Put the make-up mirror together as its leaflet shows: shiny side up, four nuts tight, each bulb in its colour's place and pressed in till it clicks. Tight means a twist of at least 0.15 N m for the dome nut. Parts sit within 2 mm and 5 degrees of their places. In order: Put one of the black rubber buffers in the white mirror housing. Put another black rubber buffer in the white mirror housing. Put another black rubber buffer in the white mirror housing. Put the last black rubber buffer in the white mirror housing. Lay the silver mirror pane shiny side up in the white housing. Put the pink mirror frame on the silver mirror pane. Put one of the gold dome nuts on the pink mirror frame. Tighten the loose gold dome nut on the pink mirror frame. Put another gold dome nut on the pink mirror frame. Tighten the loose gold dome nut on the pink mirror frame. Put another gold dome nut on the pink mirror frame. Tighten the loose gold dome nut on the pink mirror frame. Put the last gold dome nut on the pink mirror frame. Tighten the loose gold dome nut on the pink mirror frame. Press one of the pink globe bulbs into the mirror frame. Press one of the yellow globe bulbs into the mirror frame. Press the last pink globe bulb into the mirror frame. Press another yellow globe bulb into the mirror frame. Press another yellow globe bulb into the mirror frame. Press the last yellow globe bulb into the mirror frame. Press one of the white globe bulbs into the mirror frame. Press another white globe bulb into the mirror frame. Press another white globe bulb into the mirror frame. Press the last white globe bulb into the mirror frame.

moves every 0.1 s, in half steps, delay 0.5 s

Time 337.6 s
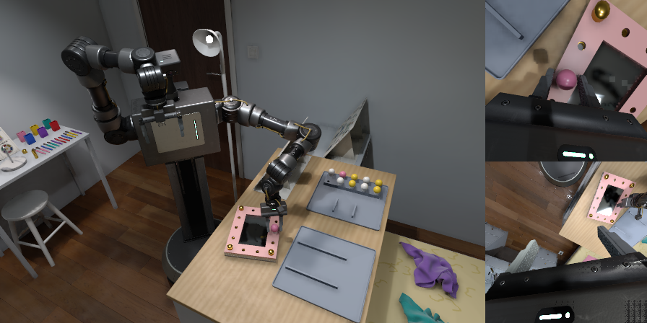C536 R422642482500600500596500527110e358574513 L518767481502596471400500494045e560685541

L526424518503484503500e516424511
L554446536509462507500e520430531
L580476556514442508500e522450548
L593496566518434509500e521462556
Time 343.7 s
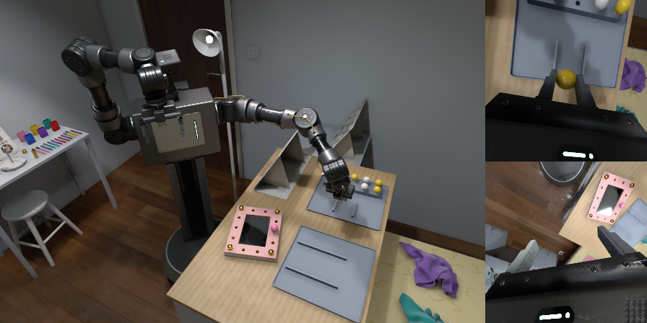C536 R422642482500600500596500527110e358574513 L591747504525588541585500447033e554659525

L397500452500504500500e447476452
L396500458500506500500e441474450
L394498464e440474454
L392498469499504502500e443480459
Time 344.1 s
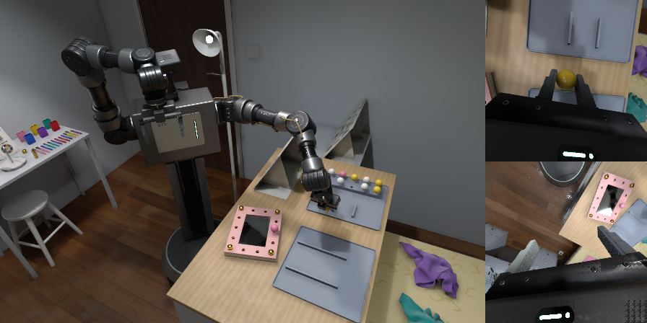C536 R422642482500600500596500527110e358574513 L575747492527588540583500445033e547657517

L392498471499504502500e442480463
L392500478500504500500e440484464
L391500481500504500500e443494467
L387502487502504501500e437494467
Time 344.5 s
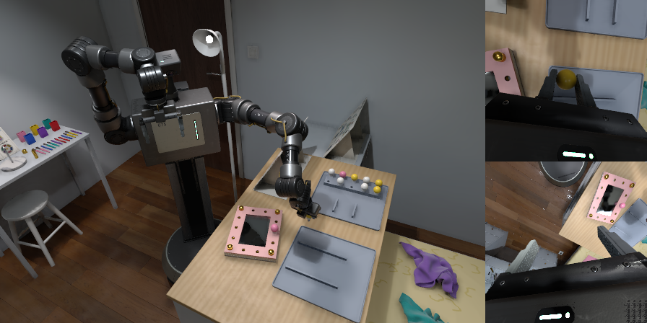C536 R422642482500600500596500527110e359574513 L550747482529588539581499441033e533651504

L386502490501504502500e430490468
L388502493500504500500e428494469
L387504495500504500500e434500475
L385506501500504500500e428502475
